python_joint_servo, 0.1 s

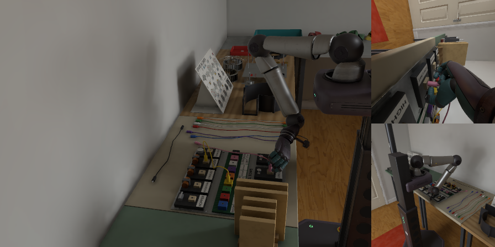R joints 25 95 6 119 -70 -60 -95, 305 131 40, 66 29 -69, -31 95 10, 15, tips 18 26 107, 17 68 107, 7 43 73, -10 41 64, -22 40 58. Torso joints 866. Base. Camera 279 1360 885, 25 -85 -46, -97 -25 -6
arm.servo_j([0.435, 1.657, 0.108, 2.079, -1.220, -1.049, -1.661])
arm.gripper.move(0.015)
arm.move_thumb(0.018, 0.026, 0.107)
arm.move_index(0.017, 0.068, 0.107)
arm.move_middle(0.007, 0.043, 0.073)
arm.move_ring(-0.010, 0.041, 0.064)
arm.move_little(-0.022, 0.040, 0.058)
torso.move(0.866)
base.move(0.000, 0.000, 0.000)

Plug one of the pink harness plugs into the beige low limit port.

arm.servo_j([0.435, 1.650, 0.108, 2.085, -1.219, -1.048, -1.660])
arm.gripper.move(0.014)
arm.move_thumb(0.017, 0.027, 0.106)
arm.move_index(0.017, 0.067, 0.107)
arm.move_middle(0.006, 0.043, 0.075)
arm.move_ring(-0.010, 0.040, 0.069)
